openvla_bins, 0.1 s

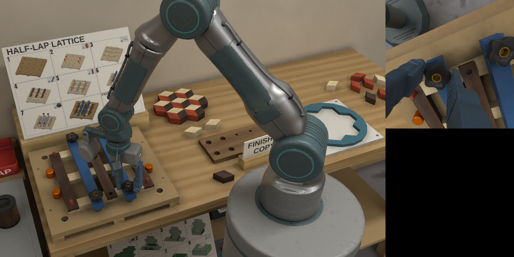R -204 161 1404, -3 79 61, -97 -17 18, 38. Base. Camera 1077, 2 -80 -60

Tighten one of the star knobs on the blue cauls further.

129 127 129 127 140 138 1 128 128 128
